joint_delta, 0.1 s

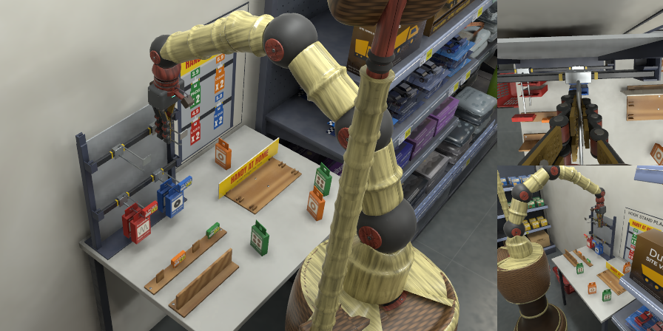R joints -16 25 25 72 -1 53 -2, 697 188 341, 7 0 -100, 32 -95 2, 3. Torso joints 304. Camera -554 788 1447, 61 -44 -66, -54 -84 6

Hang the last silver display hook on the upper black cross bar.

R498497504505496488500497
